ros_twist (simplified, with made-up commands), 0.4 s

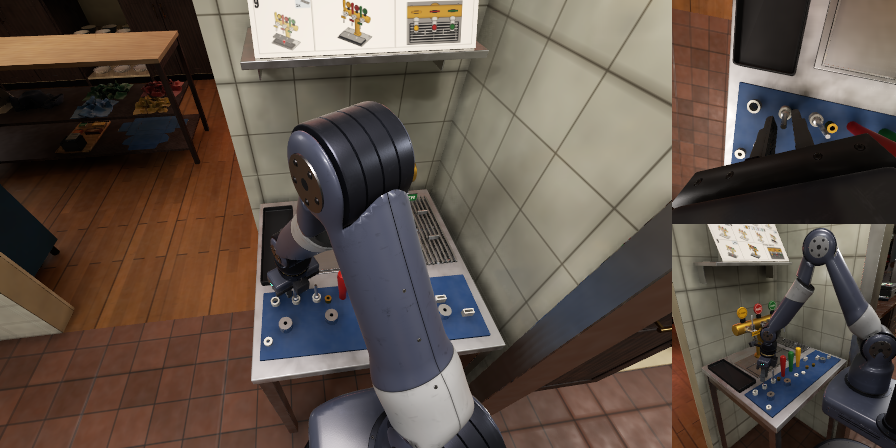R 435 195 69, 16 8 -98, 46 -89 0, 24. Base. Head -8 47. Camera 20 144 756, 67 -9 -74, -13 -99 0

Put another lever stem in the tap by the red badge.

twist: {linear: {x: 0.000, y: 0.000, z: -0.002}, angular: {x: 0.00, y: 0.00, z: 0.02}}
gripper: {position: 0.007}
cmd_vel: {linear: {x: 0.000, y: 0.000}, angular: {z: 0.000}}
head: {pan: 0.00, tilt: 0.00}
